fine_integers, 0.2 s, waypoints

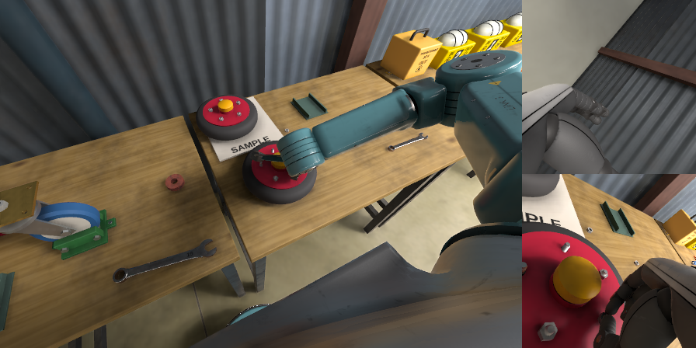R 413 -271 55, 0 0 -100, 63 -77 0, 0, tips 17 39 105, 19 57 106, 7 43 70. L 434 439 631, 100 -9 2, -8 -96 -26, 96, tips 15 12 123, 21 -106 124, 4 -106 125. Base. Head -25 54. Camera 135 -31 534, 53 -25 -81, -42 -91 0
41264,-27091,5490,-29571,-10530,-45,0,1676,3861,10495,1879,5667,10631,655,4329,6992,43448,43875,63051,-20817,3632,-21531,9600,1513,1194,12311,2122,-10563,12425,408,-10616,12531,0,0,0,-4383,9407

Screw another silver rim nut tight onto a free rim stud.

41102,-26991,5443,-31262,-3188,14,6,1932,4710,10095,2066,4810,10234,654,4330,6750,43400,43824,63096,-20807,3646,-21542,9600,1512,1192,12311,2122,-10561,12426,408,-10614,12531,-3,-2,-1,-4380,9407
